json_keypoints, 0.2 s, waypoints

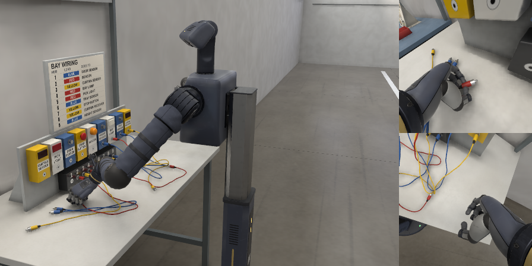R 312 -490 208, -50 21 -84, 84 -12 -53, 10, tips 18 29 107, 17 65 108, 6 43 75, -10 40 66, -22 39 60. L 555 200 2, 30 -18 -93, -51 -86 0, 2, tips 18 -34 105, 18 -58 107, 7 -45 64, -10 -43 57, -21 -41 52. Base. Camera -420 1534 803, 29 -91 -29, -95 -31 2
{"right": {"points": [372.1, -515.1, 309.2, 299.5, -487.9, 216.3, 324.9, -491.5, 200.3], "thumb": [17.7, 29.1, 106.6], "index": [17.4, 65.4, 108.1], "middle": [6.2, 43.5, 74.5], "ring": [-10.1, 40.1, 66.0], "little": [-21.7, 38.8, 59.8]}, "left": {"points": [518.0, 221.9, 113.8, 549.1, 190.7, 1.7, 560.1, 209.3, 1.6], "thumb": [17.9, -34.4, 105.2], "index": [18.5, -57.5, 107.0], "middle": [6.7, -44.5, 63.7], "ring": [-9.9, -43.0, 56.7], "little": [-21.4, -41.3, 51.5]}, "base": [0.0, 0.0, 0.000]}

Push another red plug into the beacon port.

{"right": {"points": [372.2, -514.5, 308.7, 299.4, -487.1, 216.0, 325.1, -490.8, 199.8], "thumb": [17.8, 28.4, 106.8], "index": [17.3, 65.8, 108.0], "middle": [6.1, 43.5, 74.7], "ring": [-10.1, 40.0, 66.0], "little": [-21.5, 38.8, 59.8]}, "left": {"points": [518.7, 217.1, 138.0, 550.3, 186.7, 25.8, 560.5, 203.9, 25.8], "thumb": [18.9, -45.4, 100.2], "index": [20.6, -46.5, 101.5], "middle": [6.7, -45.4, 62.6], "ring": [-9.9, -43.5, 55.2], "little": [-21.2, -40.9, 51.8]}}
